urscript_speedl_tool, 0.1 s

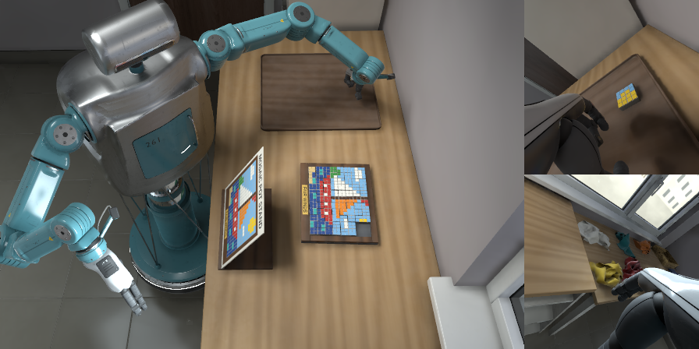R -332 1069 428, 0 100 0, 65 0 -76, 96, tips 15 -12 123, 21 106 124, 4 106 125. L 312 1257 1261, -1 100 0, 31 0 -95, 32, tips 16 -15 108, 16 -79 109, 7 -44 74. Base. Camera 1299, -1 82 58, 100 2 0

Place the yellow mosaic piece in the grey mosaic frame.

speedl(in_tool([0.000, 0.000, 0.000, 0.00, 0.00, 0.00]), a=5) # right
rq_move(0) # right
set_thumb([0.000, 0.000, 0.000]) # right
set_index([0.000, 0.000, 0.000]) # right
set_middle([0.000, 0.000, 0.000]) # right
speedl(in_tool([0.110, -0.209, 0.039, 0.01, 0.02, 0.69]), a=5) # left
rq_move(171) # left
set_thumb([0.000, 0.000, 0.000]) # left
set_index([0.000, 0.000, 0.000]) # left
set_middle([0.000, 0.000, 0.000]) # left
set_base([0.000, 0.000, 0.00])
